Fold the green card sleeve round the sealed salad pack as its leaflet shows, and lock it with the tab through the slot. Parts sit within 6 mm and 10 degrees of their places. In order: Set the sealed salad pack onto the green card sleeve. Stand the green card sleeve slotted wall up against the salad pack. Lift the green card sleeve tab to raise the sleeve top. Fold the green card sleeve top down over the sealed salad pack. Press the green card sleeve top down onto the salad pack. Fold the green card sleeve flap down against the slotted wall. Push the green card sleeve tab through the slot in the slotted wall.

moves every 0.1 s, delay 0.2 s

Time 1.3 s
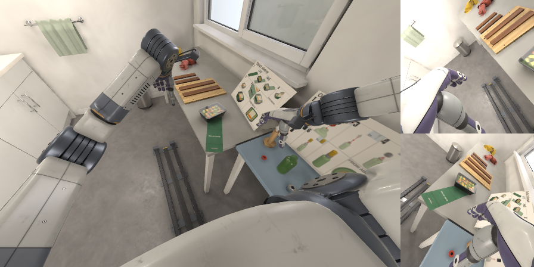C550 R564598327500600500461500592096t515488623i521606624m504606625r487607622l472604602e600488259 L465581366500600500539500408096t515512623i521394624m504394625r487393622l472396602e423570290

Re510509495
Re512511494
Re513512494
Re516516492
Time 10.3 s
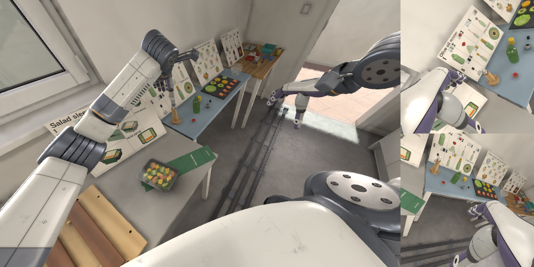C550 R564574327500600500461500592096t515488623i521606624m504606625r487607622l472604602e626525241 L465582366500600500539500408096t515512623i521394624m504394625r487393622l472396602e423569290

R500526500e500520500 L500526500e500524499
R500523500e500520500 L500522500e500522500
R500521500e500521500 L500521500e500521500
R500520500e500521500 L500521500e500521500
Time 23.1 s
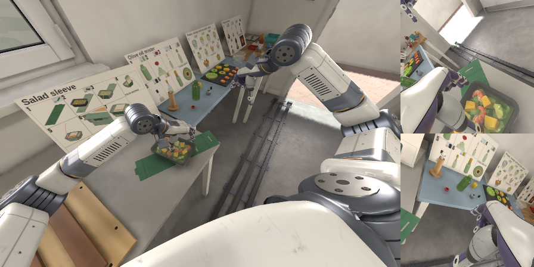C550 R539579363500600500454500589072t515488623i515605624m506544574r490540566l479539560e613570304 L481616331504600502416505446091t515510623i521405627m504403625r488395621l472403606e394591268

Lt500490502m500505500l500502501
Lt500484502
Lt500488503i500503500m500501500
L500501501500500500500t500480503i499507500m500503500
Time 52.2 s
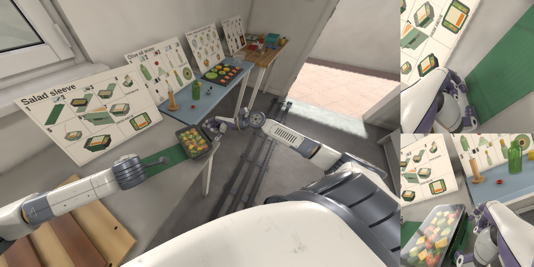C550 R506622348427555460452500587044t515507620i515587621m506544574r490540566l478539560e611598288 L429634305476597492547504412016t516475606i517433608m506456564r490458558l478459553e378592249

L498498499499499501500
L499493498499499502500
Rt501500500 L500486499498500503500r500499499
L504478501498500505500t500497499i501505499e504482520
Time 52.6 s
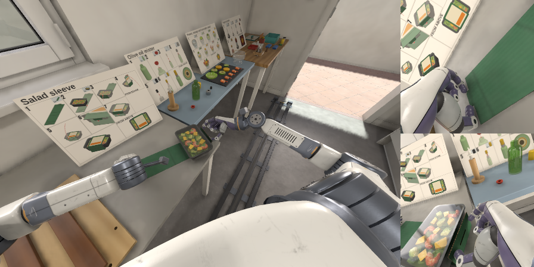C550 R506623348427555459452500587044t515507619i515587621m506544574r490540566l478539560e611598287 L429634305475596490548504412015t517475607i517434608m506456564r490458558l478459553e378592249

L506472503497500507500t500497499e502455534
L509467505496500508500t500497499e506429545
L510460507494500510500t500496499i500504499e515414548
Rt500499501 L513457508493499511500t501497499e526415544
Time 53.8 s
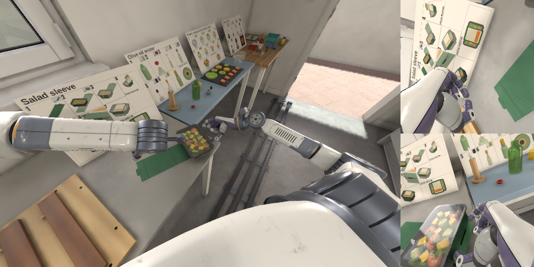C550 R506623348427555459452500587045t515506620i515587621m506544574r490540566l478539560e611598287 L437605309453585478547504412000t517464606i519446608m506457574r490459566l479461560e394544277

R496500500500499500500 L497500498500499500500t500497500 B500500497
R491500500500498500500 L494500496500498500500t500496500 B500500491
R486500500500497500500 L491500494500497500500t500498500 B500500487
R483501500500497500500 L489500492500497500500t501498498i501503498m500500499r500500499l500500499e492495493 B500500484
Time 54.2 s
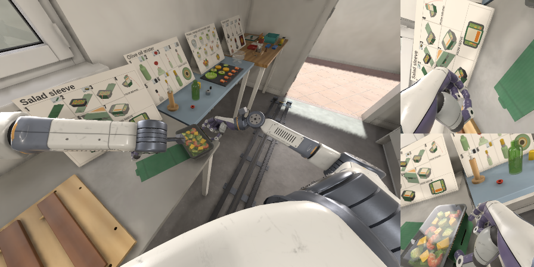C550 R505622348427555459451500587044t515507619i515587621m506544574r490540566l478539560e610598288 L436605308453585478548504412000t517461607i519448608m506457574r490459566l479461560e393544276

R482500500500496500500 L487500491500496500500m500500497r500500497l500500498e492492492 B500500482
R482500500500496500500t500501500 L487500490500496500500t500498498l500500497e492494492 B500500481
R483500500500496500500 L489501491500496500500t500498499i500503499m500500497r500500497e492498493 B500500483
R486500500t500501500 L491500494500497500500m500500497r500499498l500499498e493498494 B500500487
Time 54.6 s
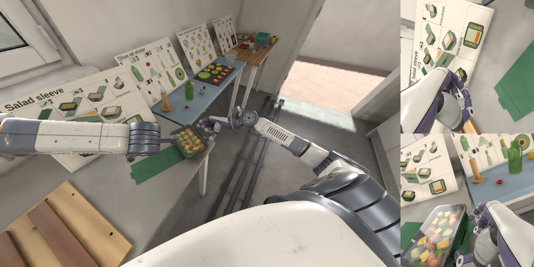C550 R499622348429555455446500584044t515507619i515587621m506544574r490540566l478539560e605601292 L431605305454585476552504415000t518460606i520449608m506457572r490459564l479461558e390542273

R491500499500498500500 L494500496r500499498e496498496 B500500492
R496500499t500501500 L497500497l500499499
hold
Lm500499499
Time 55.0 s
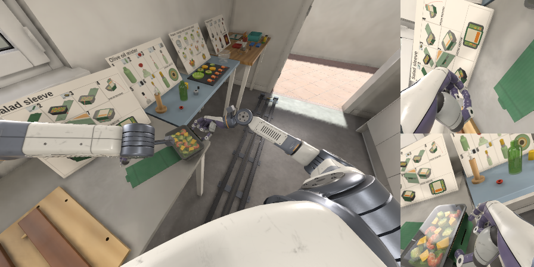C550 R494622348431555453443500582043t515508619i515587621m506544574r490540566l478539560e601604294 L428605302455585475555504416000t518460606i519449608m506457569r490459561l478460556e387541272

Lt500498499i500502499
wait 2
R501500501 L498507499502500498500t500501499i500499499m500500501e497496497
R502500501500499500500 L496514497503500495500t499508502i499489501m500500502r500500502l501500501e494493493
R502500502 L494520495505500492500t499517501i498480500m500499503l501501503e490493489
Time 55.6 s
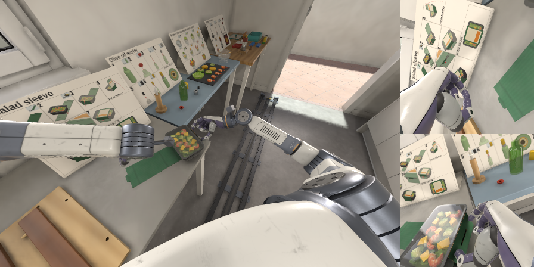C550 R494622348431555453443500582042t515508619i515587621m506544574r490540566l478539560e601604295 L428605302455585475555504416000t517461606i519449608m507456568r490459561l478460555e387541272

R502500502 L494524494506499491500t498519501i497479500m500500502e487497488
L493526495507499490500t499513500i498485499m500501505r500500502l500501503e485505486
Rt499500500 L493528495507500490500t500507500e482513484
L492528495506500490500t501502499i500498500r500500502
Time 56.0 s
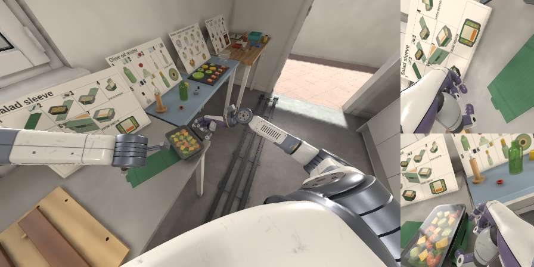C550 R495622348431555452443500582042t515509619i515587621m506544574r490540566l478539560e601604295 L427612301463591480555504417017t516476607i517431608m507455570r490459563l479461558e384539268

L493527494506500490500r500501501
Rt501498501 L494523494506499491500e481522480
L496518495505500493500r500501501e486520483
Ri500499499 L497511497503500496500
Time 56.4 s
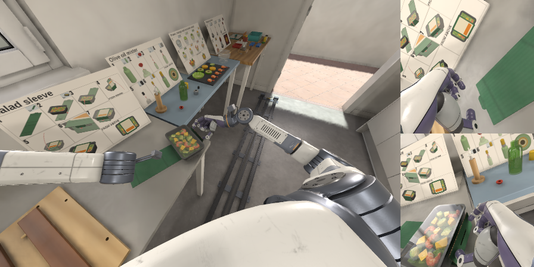C550 R495622348431555452443500582042t514509619i515587621m506544574r490540566l478539560e601604295 L424623299476596488556504417026t517482607i516424608m507457575r490459565l479461560e377545261

hold
hold
hold
hold
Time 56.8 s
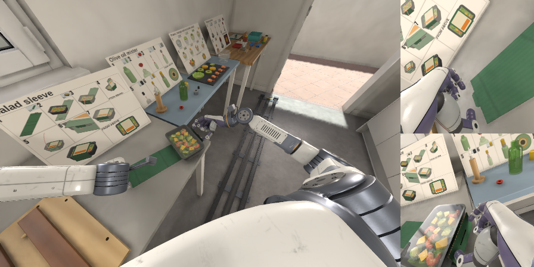C550 R495622348431555452443500582043t515507620i515586620m506544574r490540566l478539560e601604295 L423628298482598492557504418026t517482606i516424608m507457575r490460566l479461560e373550257

Rt501500500
R500500499
hold
R500500499t501499499
hold
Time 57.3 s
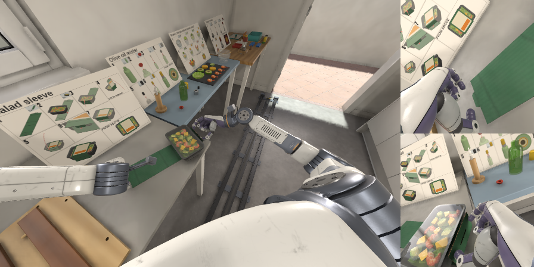C550 R495622348431555452442500582043t515507620i515586620m506544574r490540566l478539560e601604295 L423628298482598492557504418026t517482606i516424608m507457575r490460566l479461560e373550257

hold
Rt501500500
L500502500
L500505500
L499509501
L499511501
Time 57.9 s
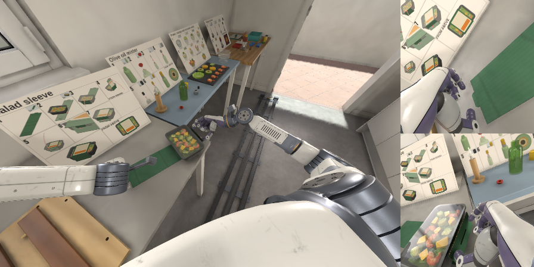C550 R495622348431555452443500582044t515506619i515586620m506544574r490540566l478539560e601604295 L423629298482598492557504418026t517482606i516424608m507457575r490460566l479461560e373550257

Rt500500501 L499511500
L500510500
Rt500501501 L500507500
hold
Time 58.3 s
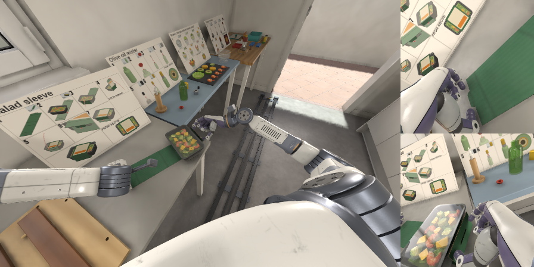C550 R495622348431555452443500582044t515506619i515586620m506544574r490540566l478539560e601604295 L423633298482598492557504418026t517482606i516424608m507457575r490460566l479461560e373553257

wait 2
Rt499500499 Lt500496500i500505500
hold
Li501505500
Lt501498500i501505500
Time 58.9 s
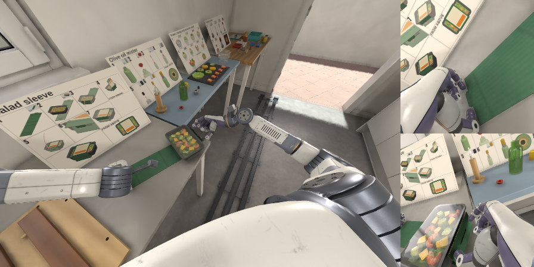C550 R495622348431555452442500582043t515507620i515586620m506544574r490540566l478539560e601604295 L423634298482598492557504418025t516481606i516425608m507457575r490460566l479461560e373554258

Rt501500500 Lt501498500i501505500
Lt500501500i500505500
Lt500504500i500505500
Lt500499500i500501500m500500499
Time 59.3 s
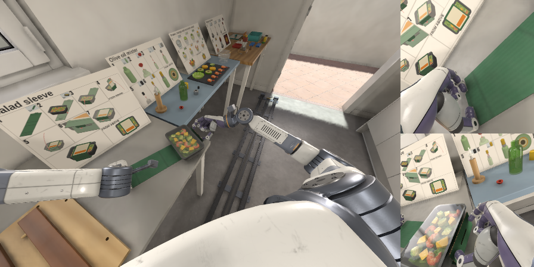C550 R495622348431555452443500582043t514507619i515586620m506544574r490540566l478539560e601604295 L423634298482598492557504418018t516478606i517432607m507457575r490460566l479461560e373554258

Lt500496500i500502499m500500497r500500498l500499498
Rt501499500 Lr500500497l501500497
Lt501496500i501504499m500500497l501500497
Rt501500500 Lt501497499m500500497r500500497l501500498
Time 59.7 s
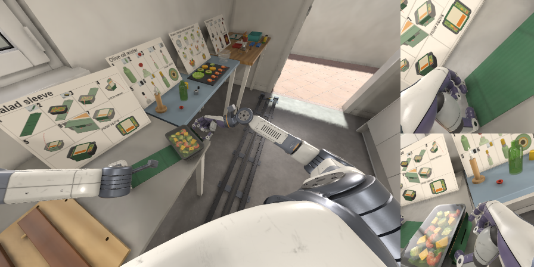C550 R495622348431555452443500582043t515507619i515586620m506544574r490540566l478539560e601604295 L423634298482598492557504418017t516478606i517434607m507457573r490460566l479461559e373554258

Lm500500497r500500497l500500498
Rt501501500 Lm500500497l500500498
Lm500500497r500500497l500500498
hold
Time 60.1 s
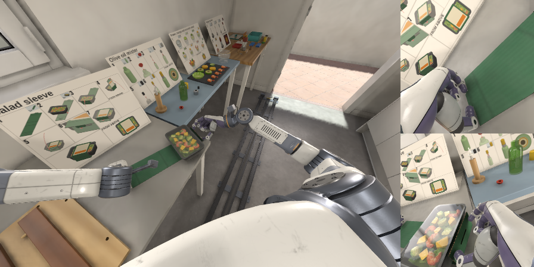C550 R495622348431555452443500582044t515507619i515586620m506544574r490540566l478539560e601604295 L423634298482598492557504418016t517476607i518433608m507457569r491460562l479461556e373554258

Rt501501500 L499501501m500500497r499499498l500499498
L499500501
L499499501
L499497500499499501500m500499499r500499499l500499499
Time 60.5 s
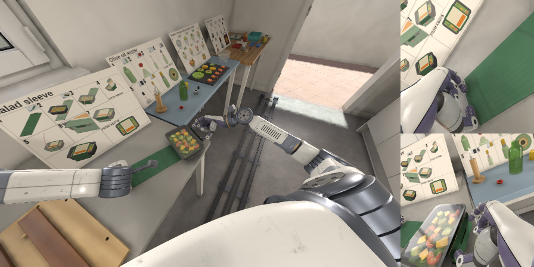C550 R495622348431555452442500582043t515508619i515586620m506544574r490540566l478539560e601604295 L423634298482598492557504418016t517476607i518433608m507456565r490460559l479460553e373554258

Rt499500500 L500494500
L501493500499500501500
L501493500499500501500t499499499i500504498m500500501r500499500
L501493500499500501500i500503498m500500502r500499501l501501501
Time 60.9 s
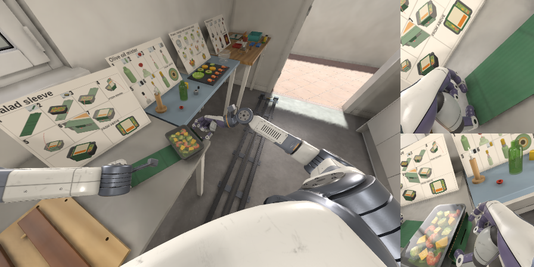C550 R495622348431555452443500582042t515508619i515586620m506544574r490540566l478539560e601604295 L423632298481598491557503418016t517476607i518433608m507456564r490459558l478459552e373553258

Rt499500500 Lt500500499m500500503r500500502l501501502
L500498500i501504499
hold
hold
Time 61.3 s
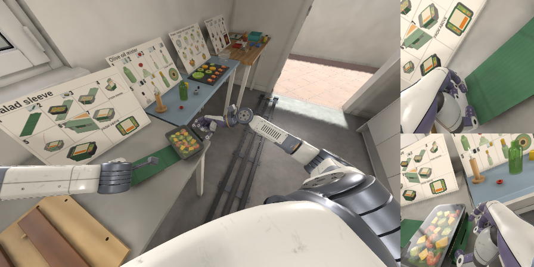C550 R495622348431555452443500582042t514508619i515586620m506544574r490540566l478539560e601604295 L423630298480598490557503418017t517476607i517433608m507456566r490458559l479460553e374552258

hold
L501495501499500502500e503492505
L502488501498500503500
L504478503497500505500
L506471504496500506500
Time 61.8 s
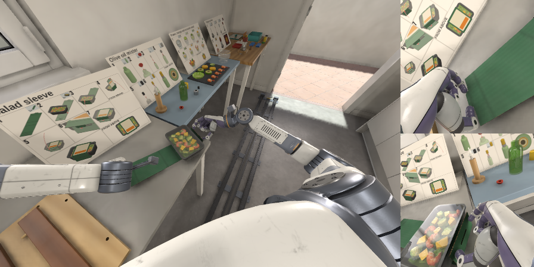C550 R495622348431555452442500582042t514508619i515586620m506544574r490540566l478539560e602604295 L423629298479597489557503418017t517477607i518434608m507456567r490459560l479460554e374551259

L509465506495500507500
Rt499500500 L511464508494500507500t499498499i500504498e520468517
L513464510494500508500e530455520
L515464511494500508500t500497499i501505498m500500499r500500499e535448518
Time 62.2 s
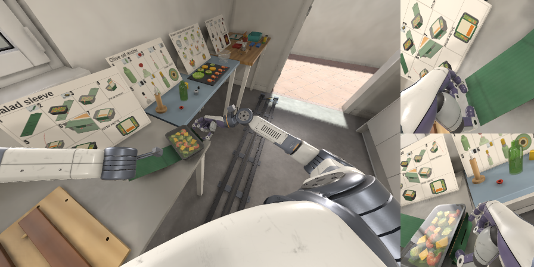C550 R495622348431555452442500582042t514508619i515586620m506544574r490540566l478539560e601604295 L425617300471594484557503418017t517477607i518434608m507456567r490459560l479460554e378545263

Rt501499500 L517465512494500508500m500500498l500499499e540448515
Ri500501501 L519467513494500508500i501504498r500499498e543451512
Rt502499501 L520470515495500508500l500499499e544459511
L522472517495500508500m500500499e540472511
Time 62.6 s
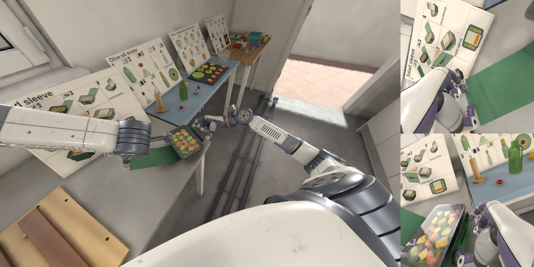C550 R495622348431555452443500582043t513508619i515586620m506544574r490540566l478539560e601604295 L431603304461589476556503417016t517476607i517433608m507455566r490458559l479459553e391525270

L523475517495500507500e535485512
Rt501500500 L523478516495500506500t500499498
L520482514496500506500
L516487511497500505500m500500501
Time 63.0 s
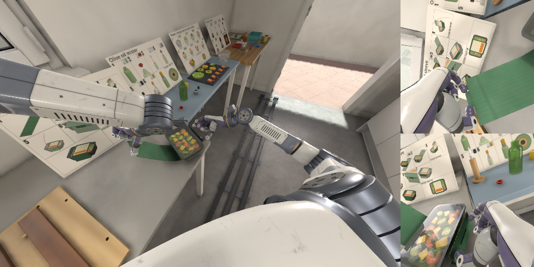C550 R495622348431555452442500582044t514507620i515587621m506544574r490540566l478539560e601604295 L440592310452582470556503417016t517476607i517433608m507456565r490458558l478459553e407513274

L510492507498500503500
Rt501500499
hold
hold
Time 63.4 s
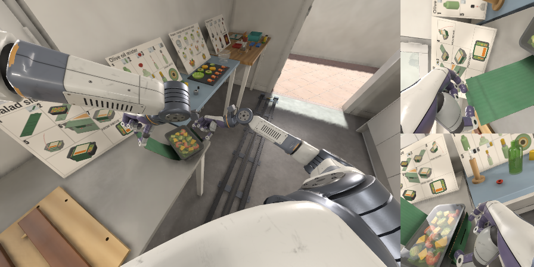C550 R495622348431555452442500582044t515507620i515587621m506544574r490540566l478539560e601604295 L445587314447578467556503417017t517476607i518433608m507456565r490458558l478459553e417512278

hold
Rt501499500 Lt499498499r500500501
Lt500500503i500501504m500500501
Lt501506512i497488515m500501503r500501502l501501501
Rt500500501 Lt501522517i497470517m500501505
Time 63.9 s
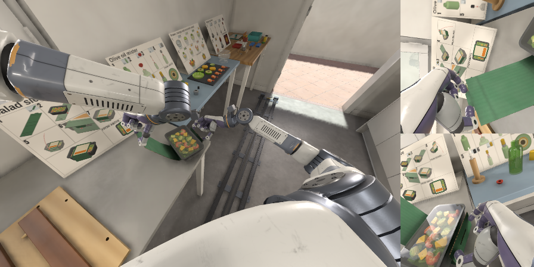C550 R495622348431555452443500582044t515507619i515587621m506544574r490540566l478539560e601604295 L445587314447578467556503417017t517476607i518433608m507455565r490458558l478459553e417512278

Lt498532513i499464509m500500506r500503504l500501502
Lt499527504m500500506r500503504l500501506
Lt499515499l500501505
Lt499506498i500498499r500500502l500501504
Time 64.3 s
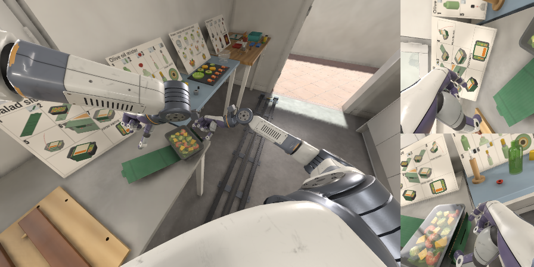C550 R495622348431555452443500582044t515506619i515587621m506544574r490540566l478539560e601604295 L445587314447578467556503417051t517497624i514404626m507456571r490459560l479460554e417512278

hold
L499500500t499493501i499504501r500498502
L496502498501500498500t500482502i500512501
L493503495502500496500t500483501
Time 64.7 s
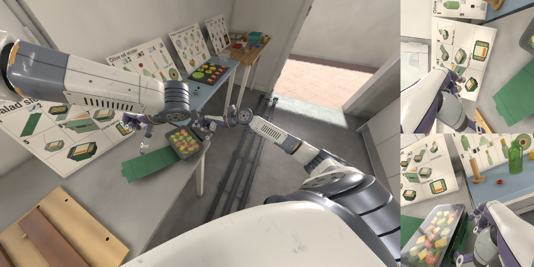C550 R495622348431555452443500582044t515506620i515587621m506544574r490540566l478539560e601604295 L445587314447578467556503417069t515512623i515397625m507456574r491461564l479461559e417512278

L489505492504500494500t500487500i500508499
L486505490505500493500t500489500i500508499
Rt500501500 L485506489505499492500t500487500i500510500
Rt500501499 L485506488504499492500t500489500i500512500
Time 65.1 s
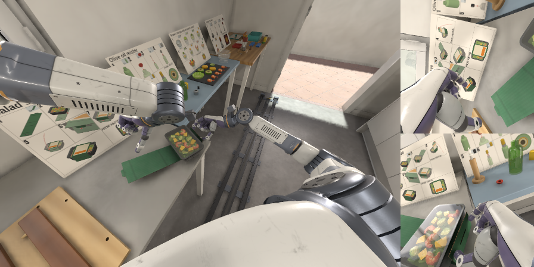C550 R495622348431555452443500582044t515506620i515587621m506544574r490540566l478539560e601604295 L443588312451581469556502417045t515494624i515410626m507456574r491459566l479461560e412512276

L486507489504500492500t500497500i500510500
L485506489505500492500t500499500i500505500e473501482
L485506489505499492500t500502500i500501500e474502481
L485506489505499491500t500494499i500507499m500500499r500500499l500500499e473504479
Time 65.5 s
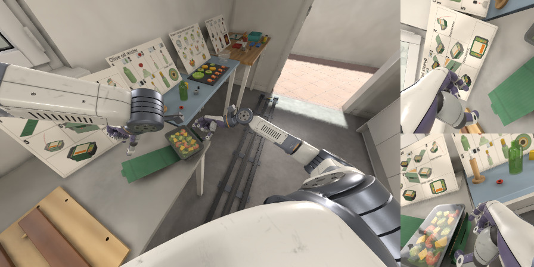C550 R495622348431555452443500582043t515507619i515587621m506544574r490540566l478539560e601604295 L437591308461588474557501418027t515482624i515423626m507456574r491459566l479461560e401513270

L486508490505500492500t500498500i500502500m499500500r499500500l501500500
L487508490505500492500t500494499i500506499m500500499
L489509491505500492500t500501500i500498500m500500501r500500501
L490510493505500492500
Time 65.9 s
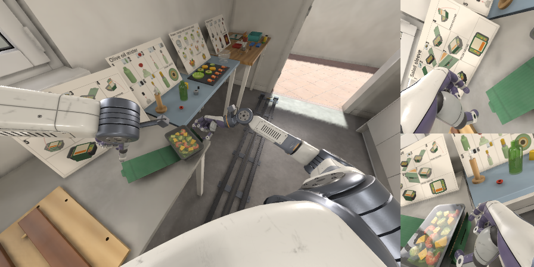C550 R495622348431555452443500582043t515507619i515587621m506544574r490540566l478539560e601604295 L432594304471594481557501418021t515479624i515429625m506457574r490459565l479461559e390515262

Rt501501500 L491511495505500493500
L492511495505499493500
L492511495505500492500
L492511494505500492500
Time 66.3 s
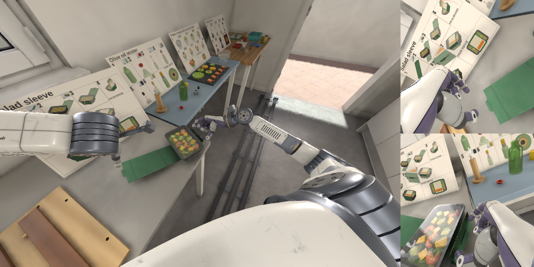C550 R495622348431555452443500582043t515507619i515587621m506544574r490540566l478539560e601604295 L428598301482597487557500418023t515480624i515427625m506457575r490460566l479461560e381519255

L492511494506500492500
L493511494506500493500
L494510495505500494500
Rt500501500 L495508496504500495500
